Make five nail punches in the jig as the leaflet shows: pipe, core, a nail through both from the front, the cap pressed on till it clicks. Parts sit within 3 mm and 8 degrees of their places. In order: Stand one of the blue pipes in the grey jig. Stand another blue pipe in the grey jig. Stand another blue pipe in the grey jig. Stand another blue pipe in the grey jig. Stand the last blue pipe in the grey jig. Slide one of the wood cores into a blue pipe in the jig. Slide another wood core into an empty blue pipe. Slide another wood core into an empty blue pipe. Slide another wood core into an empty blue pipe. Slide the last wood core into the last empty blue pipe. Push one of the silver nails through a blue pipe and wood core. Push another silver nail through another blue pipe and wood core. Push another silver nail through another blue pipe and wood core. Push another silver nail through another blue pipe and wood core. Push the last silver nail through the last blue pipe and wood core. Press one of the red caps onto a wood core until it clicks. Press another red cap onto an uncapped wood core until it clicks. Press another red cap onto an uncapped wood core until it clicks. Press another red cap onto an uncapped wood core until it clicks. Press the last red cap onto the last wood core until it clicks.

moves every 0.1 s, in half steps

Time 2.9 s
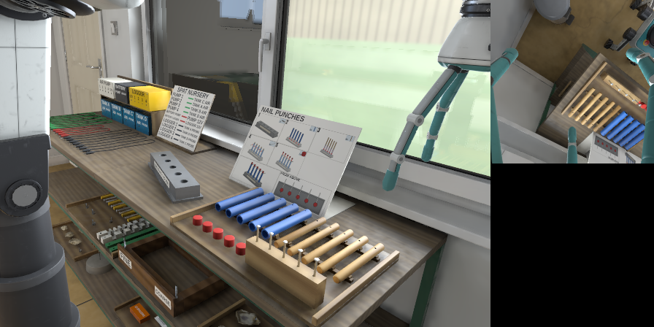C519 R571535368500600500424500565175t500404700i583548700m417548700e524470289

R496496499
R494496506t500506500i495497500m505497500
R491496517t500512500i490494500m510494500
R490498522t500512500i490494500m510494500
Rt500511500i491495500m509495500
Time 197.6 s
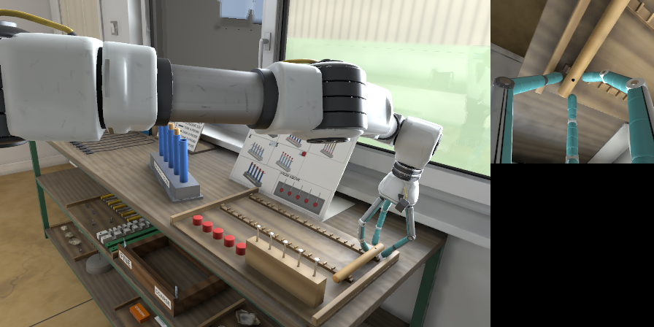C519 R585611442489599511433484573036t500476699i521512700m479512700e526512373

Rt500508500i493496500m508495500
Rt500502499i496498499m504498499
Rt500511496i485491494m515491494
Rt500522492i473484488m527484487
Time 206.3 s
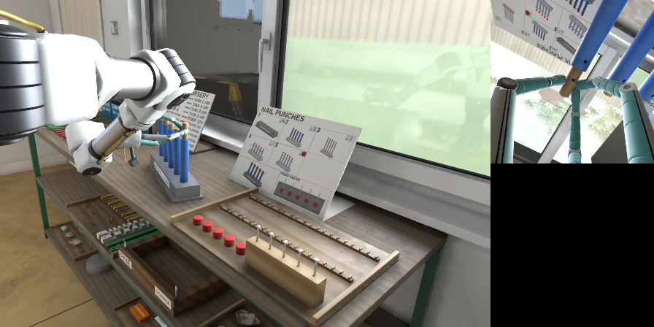C519 R454564523581504559441496581011t500483698i504508696m497509696e459515434

Rt500499500i500500501m500500501
Ri501500500m499500500
Rt500499500i501501500m499501500
R502498501t500499499i501501499m499501499
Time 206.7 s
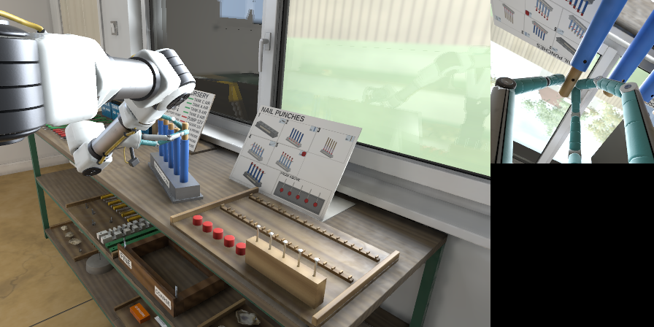C519 R454564523580504559441496581015t500480698i506510696m495510697e459515434

Rt500498500i502501500m498501500
Rt500492501i512504502m487504502
Rt500490502i514503503m482504503
Rt500494501m486502502
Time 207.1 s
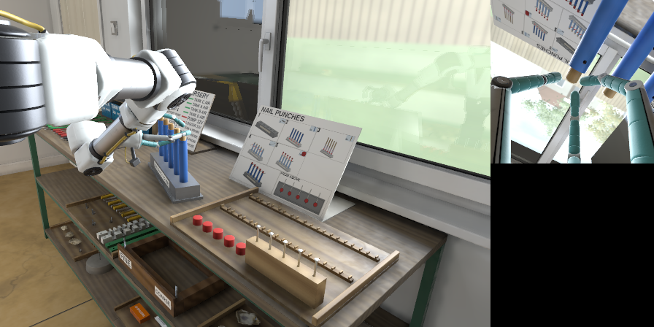C519 R454564524581505559441496581028t500475698i513512697m488512698e460515434

Rt500500501i506500501m494500501
R492498494t500503500
R486496490
R481496487
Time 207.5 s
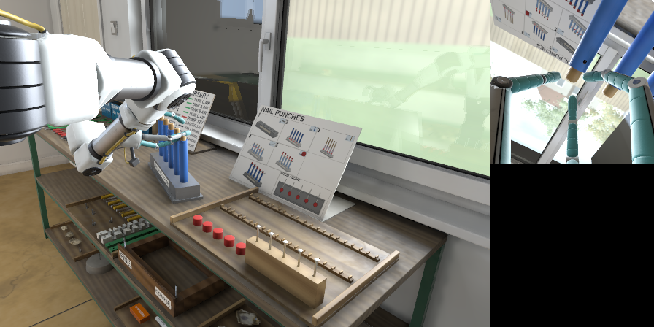C519 R453564523581505559441496581040t500473699i522513699m478513699e459515434

hold
Rm499500500
hold
hold
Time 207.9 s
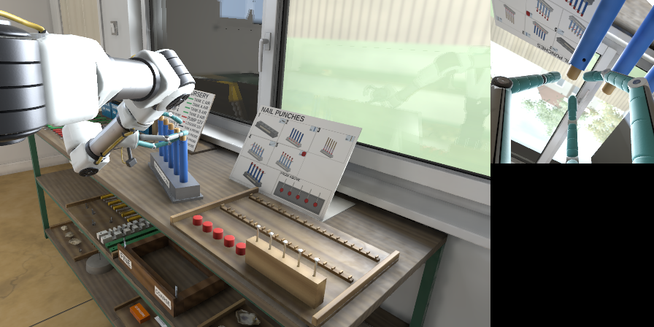C519 R452564522581505559441496581040t500473699i522513699m477513699e459515435

R494498495
R478494484
R460484471
R450454465e478460509
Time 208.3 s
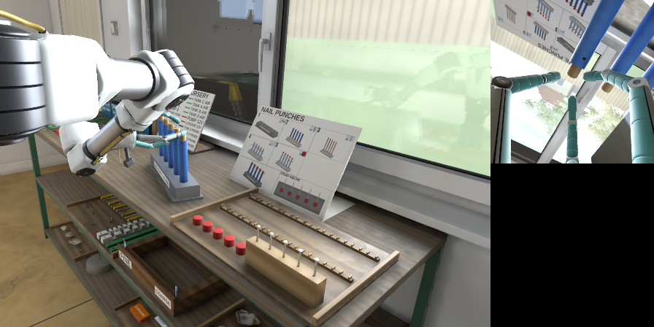C519 R450564520580505559441496581040t500473699i522513699m477513699e458515435

R450422467e467406510
R465396475e475380506
R483388484e485388500
R493400492e496412495
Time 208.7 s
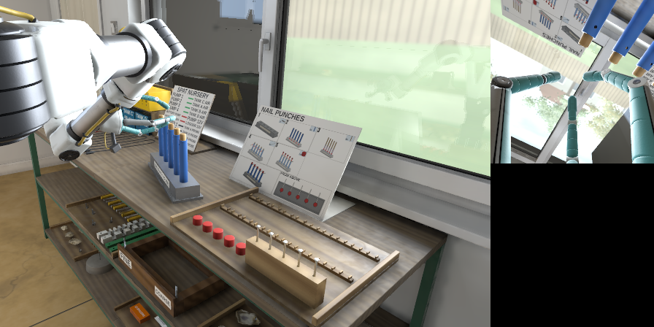C519 R443549516580504560440496580040t500474699i522513699m477513699e454499436

R499420496
R499448498
hold
hold
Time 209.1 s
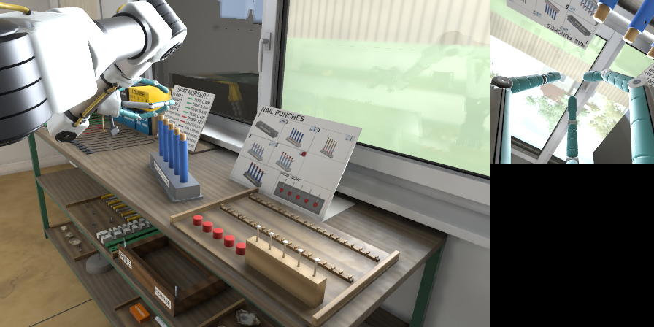C519 R444540516580505559441496581040t500474699i522513699m477513699e455491435

hold
hold
Ri501501501
Rt500490503i510506503m491505503
Rt500467506i529517506m472516506
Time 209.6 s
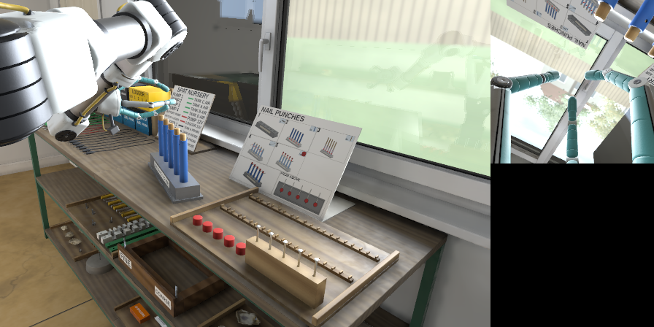C519 R444539516581505559441496581053t500467701i528516701m472516701e455491435

Rt500449503i547527503m453527503
Rt500449497i548528497m452528497
Rt500464494i532518494m468519494
Rt500482496
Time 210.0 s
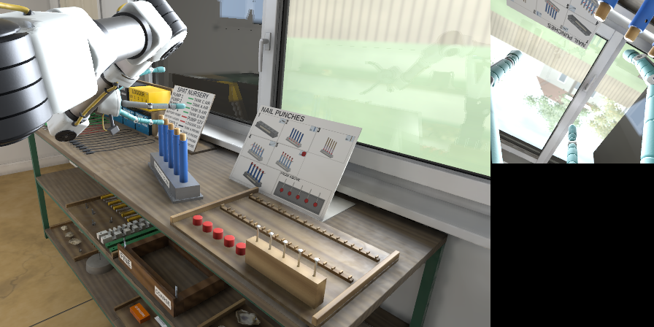C519 R444539516581504559441496581175t500407700i581547700m419547700e455491435

hold
hold
R503496489t500504500i498499500m502498500e500488500
R509496483t500509500i493496500m507495500e505480496
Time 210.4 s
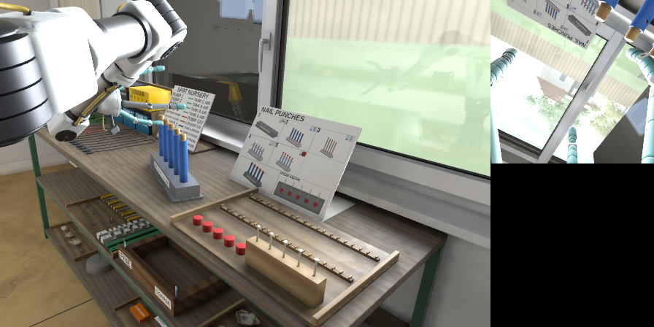C519 R444539515581504559441496581175t500406699i582547700m419547700e455490435

R509496483t500512500i489494500m510494500e505480496
R507498488t500512500i490494500m510494500
Rt500512500i490495500m510494500
Rt500512500i490494500m510494500
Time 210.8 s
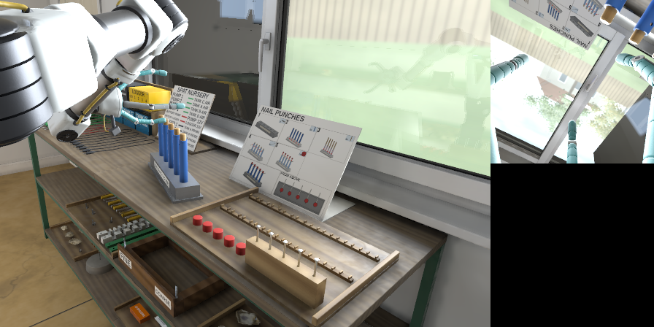C519 R445539514580504559441496581143t500423699i568539700m432539700e456488434

Rt500512500i490494500m510494500
Rt500512500i490494500m510494500
R497494497t500512500i490494500m510494500
R497484497t500512500i490494500m510494500
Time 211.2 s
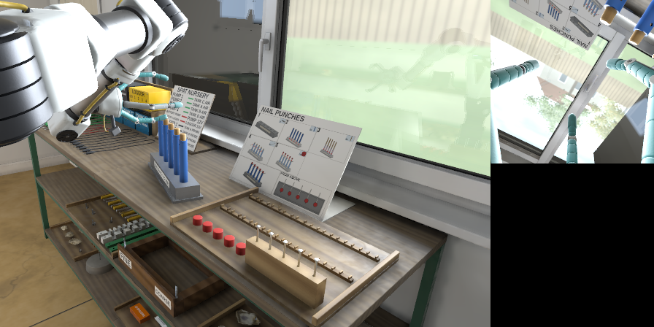C519 R445539514581504559441496581112t500439699i555531700m445531700e456488434

R497470497t500512500i490494500m510494500e503482497
R498454499t500512500i490494500m510494500e503468495
R498438499t500512500i490494500m510494500e504456493
R497434497t500512491i490494499m511494498e504454493
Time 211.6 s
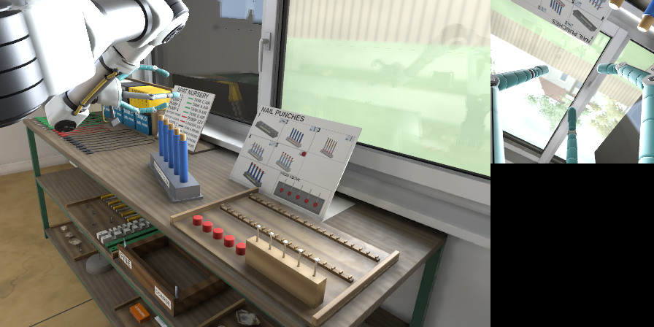C519 R445532514581504559441496581082t500455699i542524700m458524700e456483433

R498440499t500512480i489494488m511494488e506460494
R499446498t500512470i489494479m510494478e503460497
R499444498t500511478i490495471m510494472e503456497
R498440499t500511489i492495480m509495480e501450498
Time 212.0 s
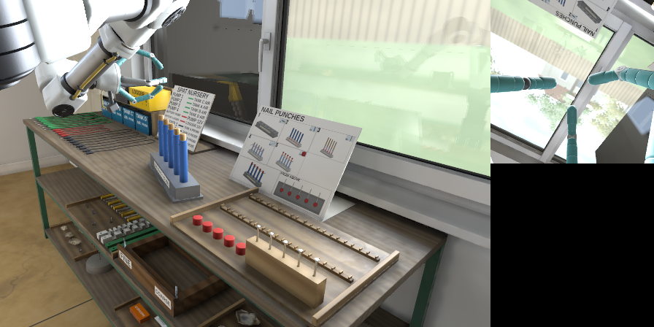C519 R445522514581505559441496581046t500472668i526515673m474515673e457476432

R498440499t500510498i492495490m509496491e501450498
R498440499t500505500i492495498m508496498e501450498
R498440499t500505500i495497500m505497500e501450498
R497446497i495498500m504497500e500452500
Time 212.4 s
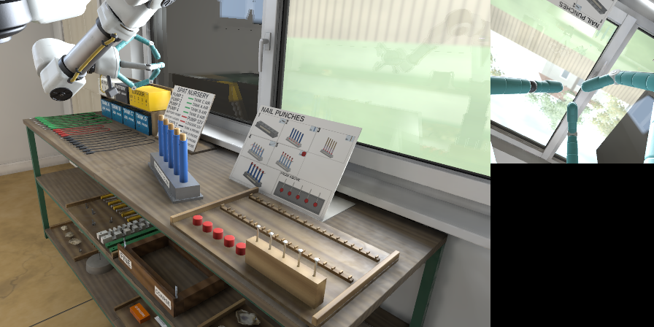C519 R445513514581504559441496581027t500481668i518510668m483510668e457467432

R497446497t500504498i496498498m503498498e502452499
R497446497t500509495i490494494m510494494e500452500
R498450499t500501500i499499500m501500500e498452501
R498462499t500498502i502501502m498501502e498464501
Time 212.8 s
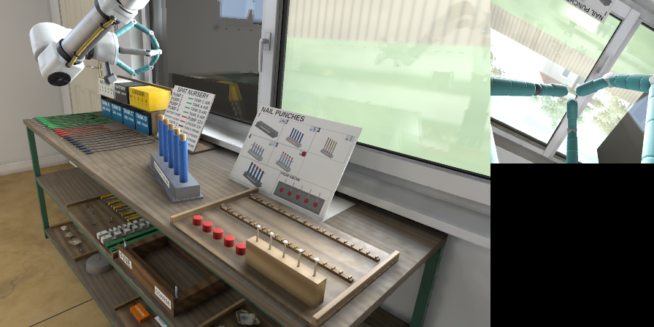C519 R445505514581504559441496581015t500486666i512507666m488507665e457459431

hold
hold
hold
hold
B501500503
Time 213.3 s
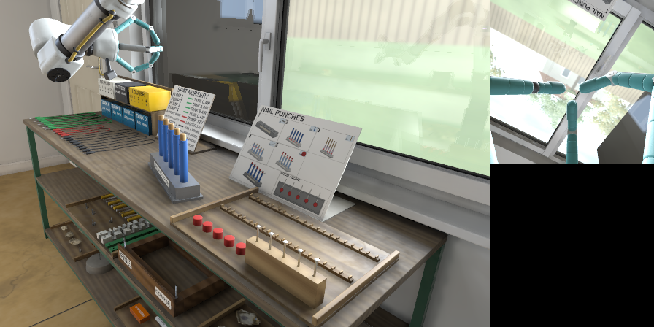C519 R445503514581505559441496581022t500483667i515508667m485508667e457456431

B503502510
B507503521
B510505532
B513506542
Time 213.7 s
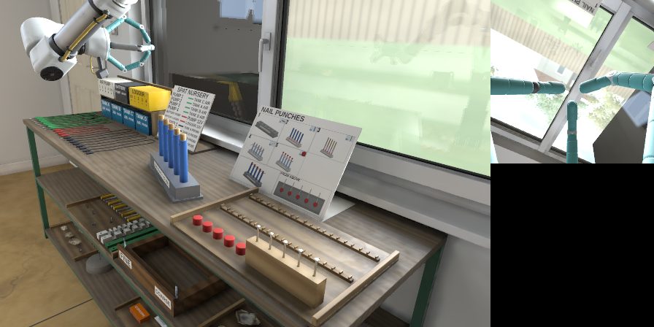C519 R435503520577505564436496577022t500483667i515508667m485508667e451456438

B516508551
B519510559
B521511566
B522511572
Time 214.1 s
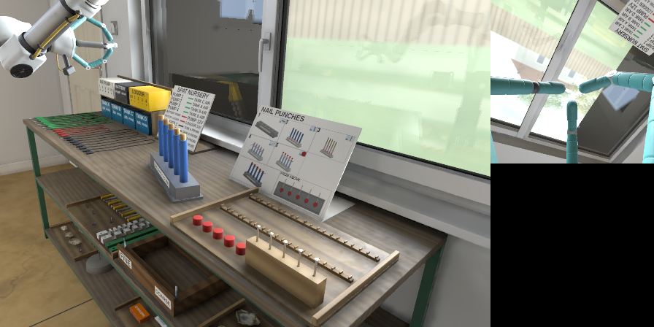C519 R401503534565505576424496565022t500483667i515508667m485508667e430456456

B523512577
B524513579
B525513581
B525513581
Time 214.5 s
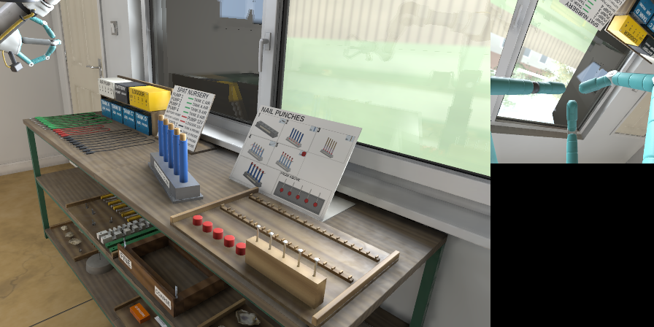C519 R352503544546505589411496546022t500483667i515508667m485508667e399456475

B525513579
B524513575
B522512571
B520511566
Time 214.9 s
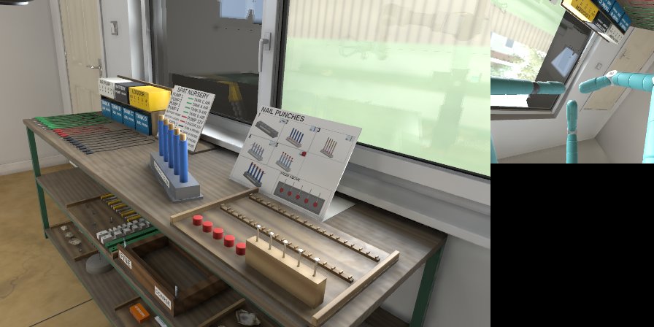C519 R304503542525505597403496525022t500483667i515508667m485508667e365456486

B518509558
B515507550
B512506541
R503496497 B510505531
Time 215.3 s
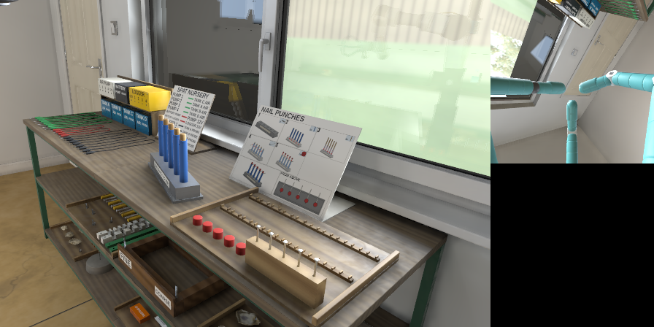C519 R272503534509504599401496510022t500483667i515508667m485508667e341456489

B507503520
B503501509
hold
hold
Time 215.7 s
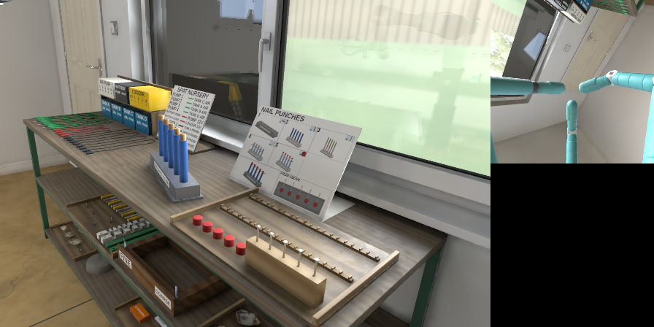C519 R264503532506504600400496506022t500483667i515508667m485508667e335456489

B500500500
R497500497
R494504495496500499500
R493508492492498500500
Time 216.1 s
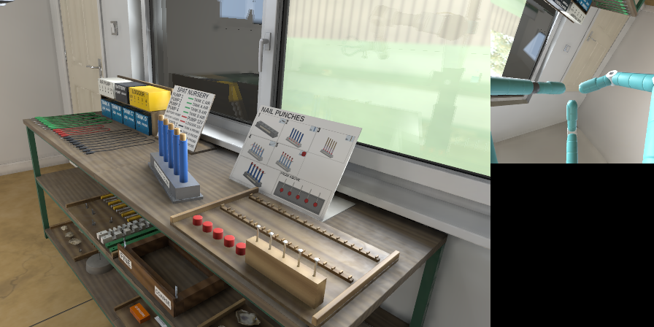C519 R264504532505505600400496506022t500483667i515508667m485508667e335456489

R493514490488498502500
R490520488485498500500e506514506
R487526485482496501500e509520510
R484530482477496501500e512526513
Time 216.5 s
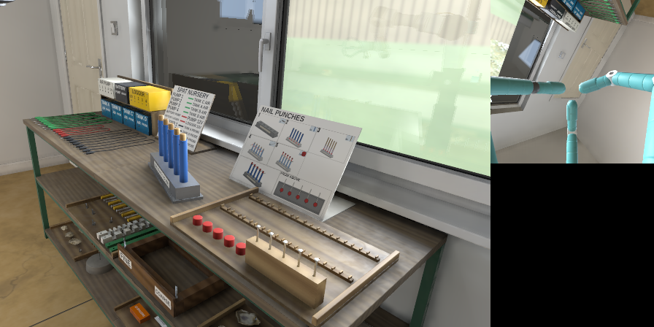C519 R262507531504513599400496505022t500483667i515508667m485508667e336458490

R480532481471494502500e515528514
R478536477468492504500e517526516
R473538475466492504500e520528517
R472538471462490505500e519528515
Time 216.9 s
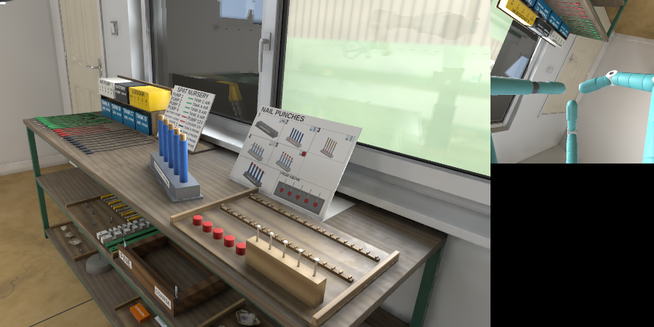C519 R259515528500530595400495502022t500483667i515508667m485508667e338462492

R469538468458488507500e524534518
R467534466457486509500e527538519
R462530464455484512500e527540519
R460522464454484514500e529542518
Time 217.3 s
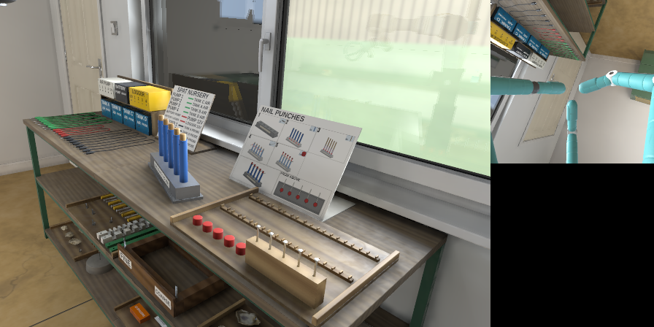C519 R253522522492551585401491496022t500483667i515508667m485508667e342468494

R457516463453482517500e533544519
R458506465451482519500e535548519
R457492467451480523500e539550519
R458478473452480529500e548552521
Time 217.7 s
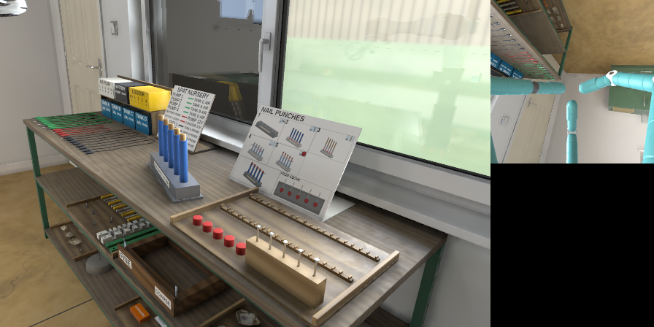C519 R245526515478571567403479491022t500483667i515508667m485508667e347475497

R458464479454478533500e550550520
R464450490457478536500e558554520
R470436505458478540500e560556517
R484430522459480544500e570560518
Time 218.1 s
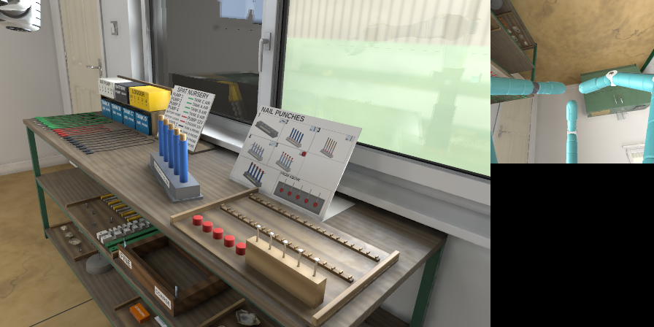C519 R237520512457579543410458488022t500483667i515508667m485508667e355483500

R508436546459484544500e589564519
R549468571456488541500e615572519
R594520588453490531500e643574517
R634576591451494519500e664568510
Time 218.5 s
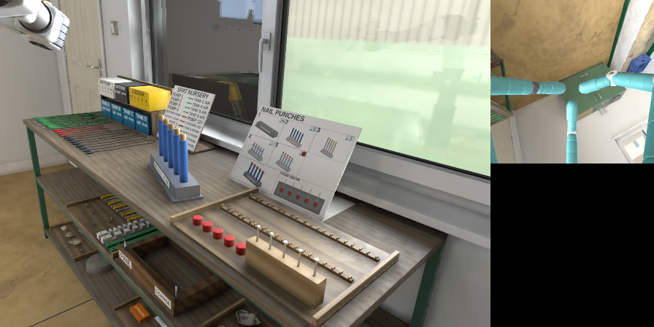C519 R241514520437575520423437495022t500483667i515508667m485508667e372494503

R663618576450496507500e674558501
R682640555449498499500e677540492
R692644533450500494500e677522483
R700636518450504494500e675506476
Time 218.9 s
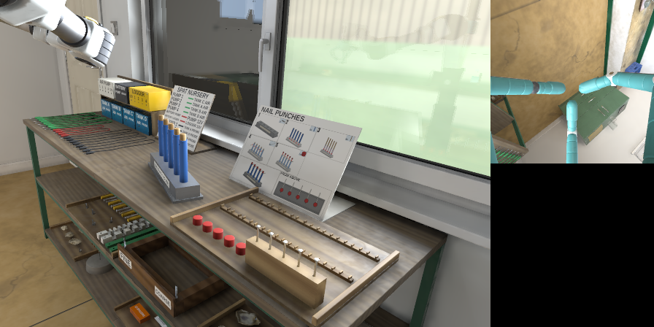C519 R269535530435576497424436512022t500483667i515508667m485508667e400502503

R705618506451506496500e672490468
R706600497453510498500e665476460
R703574494456512501500e657460454
R700552489459516502500e649444448
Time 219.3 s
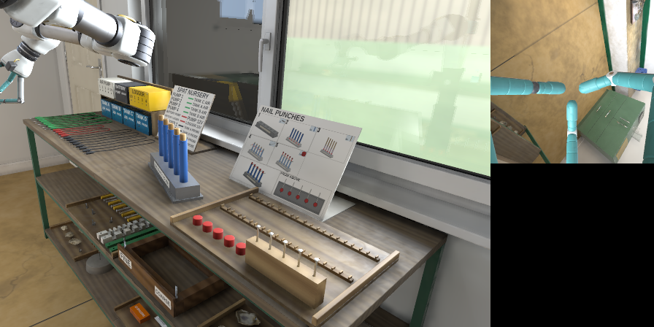C519 R298552530436574482424442530022t500483667i515508667m485508667e429499497

R693530489462518505500e638430445
R682510488466522506500e627414442
R673490491471524507500
R661474493475528508500
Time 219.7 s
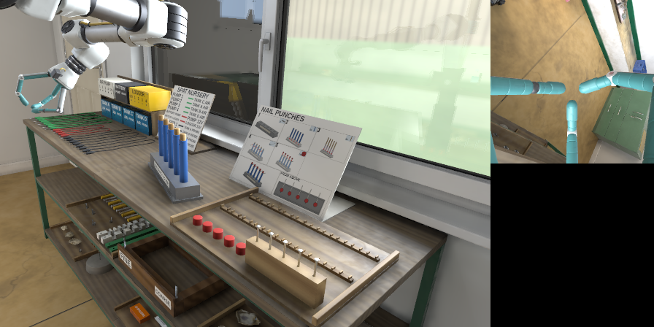C519 R333557528430567475432448552022t500483667i515508667m485508667e451486487

R649458496479530506500
R639450497482530503500
R633448491483530499500e548370446
R637460475477530492500e532368448
